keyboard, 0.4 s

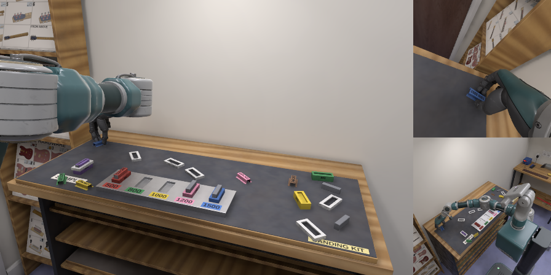R -394 426 1077, 0 100 0, -80 0 60, 19, tips 15 29 125, 23 63 126, 7 63 126, -10 40 66, -21 39 60. Base. Camera 456, 0 36 93, 100 -1 0

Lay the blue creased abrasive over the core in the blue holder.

> a1 f1 x19 thumb 0 1 0 index 0 -7 0 middle 0 -2 -1
